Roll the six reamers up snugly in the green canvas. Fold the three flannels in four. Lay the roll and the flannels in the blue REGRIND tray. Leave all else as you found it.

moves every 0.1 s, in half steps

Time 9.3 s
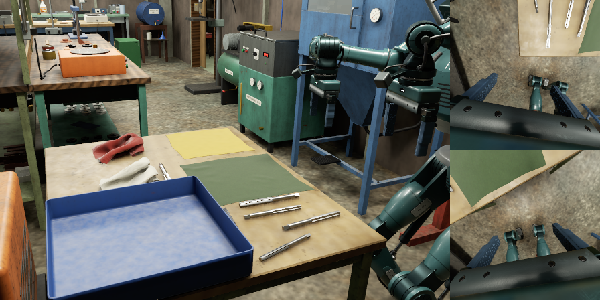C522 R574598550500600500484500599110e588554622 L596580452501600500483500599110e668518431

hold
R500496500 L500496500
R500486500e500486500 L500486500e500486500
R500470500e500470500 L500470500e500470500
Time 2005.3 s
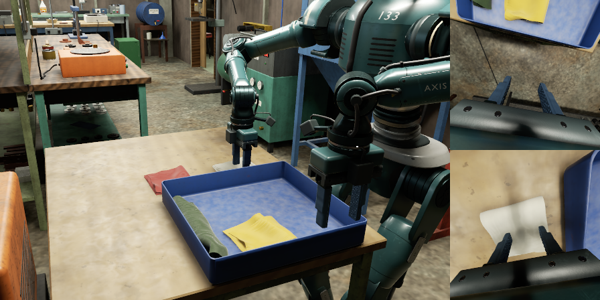C522 R513629528500600501539501408056e512555600 L550596399500600500592500539057e621523385

hold
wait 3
R500502500
hold
R500504500
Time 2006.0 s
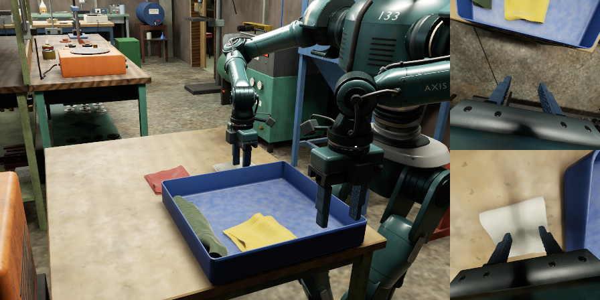C522 R513629528500600501539501408056e512555600 L550596399500600500592500539057e621523385

R500506500
R500506500
R500506500497500499500
R500506500
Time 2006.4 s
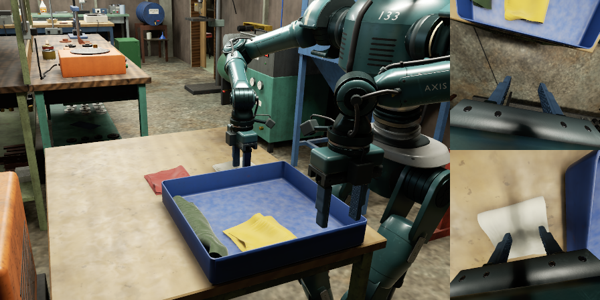C522 R513631528500600500539500408056e512555600 L550596399500600500592500539057e621523385

R500506500
R502506499
hold
R500504500
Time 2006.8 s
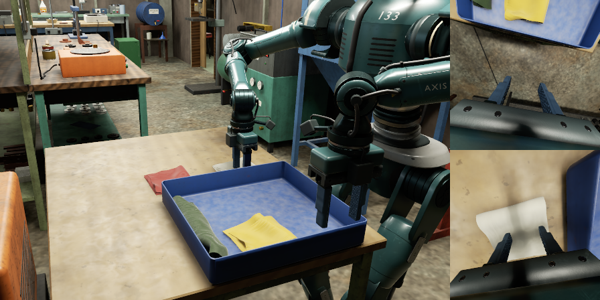C522 R513632528500600500539500408056e512556600 L550596399500600500592500539057e621523385

hold
hold
R500500500
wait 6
R500502500
R500504500
hold
R500506500
hold
R501504502
hold
hold
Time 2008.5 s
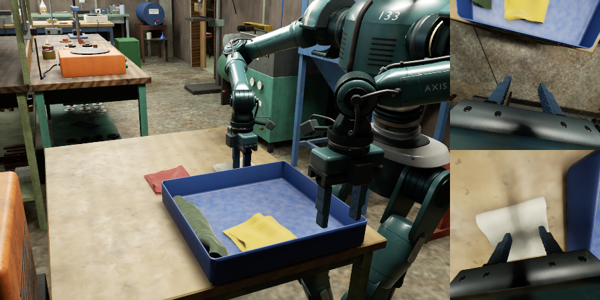C522 R513632528500600500539500408056e512556600 L550596399500600500592500539057e621524385

hold
R499504503
R498504505500502500500
R498504514500506500500
R496504524499512498500
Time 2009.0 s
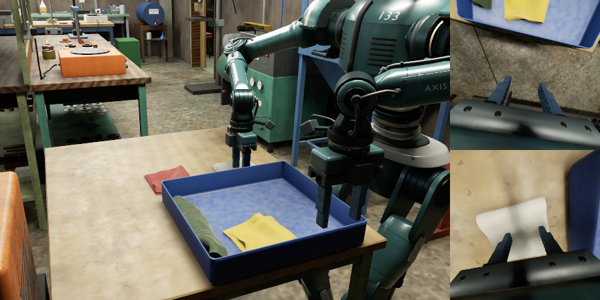C522 R513632530500600500537500407056e513556601 L550596399500600500592500539057e621524385

R495504534499518498500
R494504541502520499500
R495504543502524499500
R496504542500528500500
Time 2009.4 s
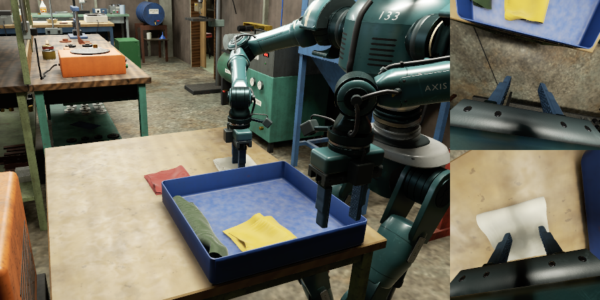C522 R511632538500600500521500402056e516553607 L550596399500600500592500539057e621524385

R496504540500530500500
R496504540500530500500
R496504540501530497500
R496504540501530497500
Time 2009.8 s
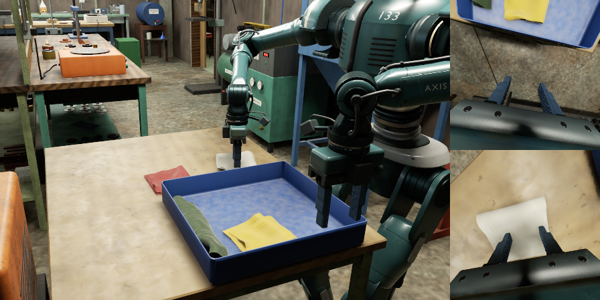C522 R510632546501600500500500400056e520550614 L550596399500600500592500539057e621523385

R497504539500530500500
R497504539500532500500
R497504539500532500500
R498504541502532499500
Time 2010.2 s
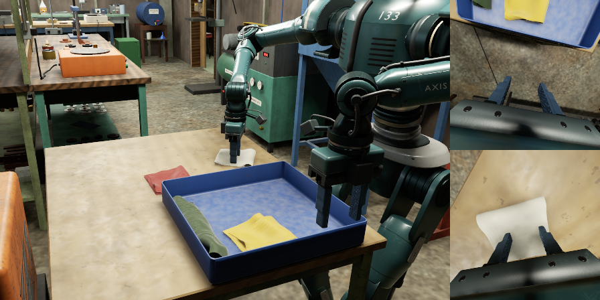C522 R509632554500600500477500403056e524547620 L550596399500600500592500539057e621524385

R500504540502530499500
R500504540500530500500
R500504540500532500500
R501504542502532499500
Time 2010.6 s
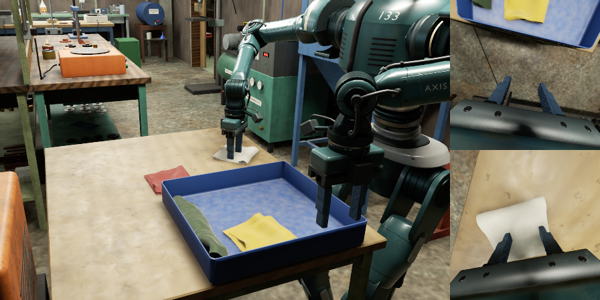C522 R509632562500600500456500410056e529543624 L550596399500600500592500539057e621523385

R502504539502530499500
R502504539500530500500
R503504541500532500500
R504504543500532500500
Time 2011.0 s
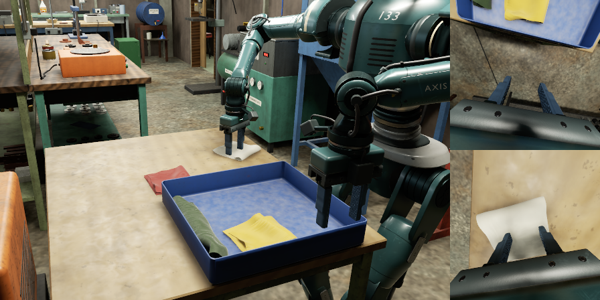C522 R509632570500600500437500422056e533538628 L550596399500600500592500539057e621523385

R504504543500532500500
R505504542501530497500
R505504540501530497500
R505504540500532500500
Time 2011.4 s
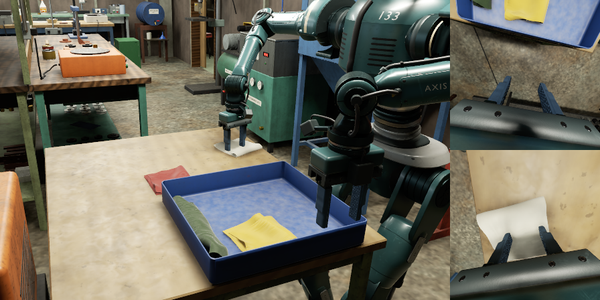C522 R510632577500600499424500436056e537533631 L550596399500600500592500539057e621523385

R508504543502532499500
R510504542502530499500
R508504543500528500500
R509504545500528500500
